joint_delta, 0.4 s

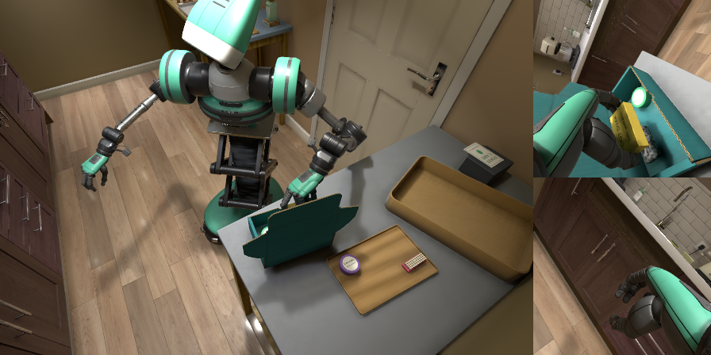R joints -40 33 42 121 31 -36 19, 360 -539 783, 26 -18 -95, 89 -34 31, 27, tips 15 26 125, 24 68 125, 6 68 125, -10 40 66, -22 39 59. L joints 13 52 16 126 74 -83 -41, 460 304 957, 33 15 -93, -50 87 -3, 74, tips 14 -3 125, 24 -91 125, 6 -92 125, -10 -42 56, -22 -41 51. Torso joints 212. Base. Camera 968 302 1693, -64 -13 -76, -18 98 -2

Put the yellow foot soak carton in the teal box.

R500500500499500501500499t500499500i501499500m500500500r500500499l500500500 L486488483501475522497486t500492500i500504500m500504500r500500500l500500501 B500500500
